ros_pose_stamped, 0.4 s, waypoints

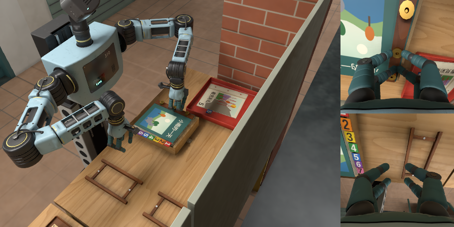R 341 -200 150, 0 0 -100, 8 -100 0, 31, tips 19 -24 131, 19 23 131, -19 24 131, -19 -23 131. L 404 129 91, -1 0 -100, -14 99 0, 15, tips 18 15 129, 19 -16 130, -19 -6 126, -19 5 126. Base. Camera 902 -709 1048, -38 59 -71, 86 50 -5
right_pose: {position: {x: 0.3407, y: -0.1997, z: 0.1504}, orientation: {x: -0.999, y: -0.038, z: 0.000, w: 0.000}}
right_gripper: {position: 0.0308}
right_thumb: {thumb_x: 0.0189, thumb_y: -0.0235, thumb_z: 0.1311}
right_index: {index_x: 0.0186, index_y: 0.0235, index_z: 0.1306}
right_middle: {middle_x: -0.0186, middle_y: 0.0237, middle_z: 0.1315}
right_ring: {ring_x: -0.0186, ring_y: -0.0227, ring_z: 0.1308}
left_pose: {position: {x: 0.4044, y: 0.1292, z: 0.0912}, orientation: {x: 0.068, y: -0.998, z: -0.001, w: 0.004}}
left_gripper: {position: 0.0145}
left_thumb: {thumb_x: 0.0185, thumb_y: 0.0151, thumb_z: 0.1290}
left_index: {index_x: 0.0186, index_y: -0.0157, index_z: 0.1300}
left_middle: {middle_x: -0.0186, middle_y: -0.0057, middle_z: 0.1257}
left_ring: {ring_x: -0.0186, ring_y: 0.0051, ring_z: 0.1259}
base: {forward: 0.0000, left: 0.0000, turn_left: 0.000}

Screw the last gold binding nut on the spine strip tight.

right_pose: {position: {x: 0.3406, y: -0.1995, z: 0.1504}, orientation: {x: -0.999, y: -0.038, z: 0.000, w: 0.000}}
right_gripper: {position: 0.0310}
right_thumb: {thumb_x: 0.0189, thumb_y: -0.0238, thumb_z: 0.1307}
right_index: {index_x: 0.0186, index_y: 0.0230, index_z: 0.1305}
right_middle: {middle_x: -0.0186, middle_y: 0.0234, middle_z: 0.1306}
right_ring: {ring_x: -0.0186, ring_y: -0.0226, ring_z: 0.1308}
left_pose: {position: {x: 0.4034, y: 0.1219, z: 0.0910}, orientation: {x: -0.152, y: -0.988, z: 0.002, w: 0.003}}
left_gripper: {position: 0.0004}
left_thumb: {thumb_x: 0.0186, thumb_y: -0.0008, thumb_z: 0.1233}
left_index: {index_x: 0.0186, index_y: 0.0116, index_z: 0.1163}
left_middle: {middle_x: -0.0186, middle_y: 0.0092, middle_z: 0.1184}
left_ring: {ring_x: -0.0186, ring_y: -0.0099, ring_z: 0.1186}
base: {forward: 0.0000, left: -0.0002, turn_left: 0.000}
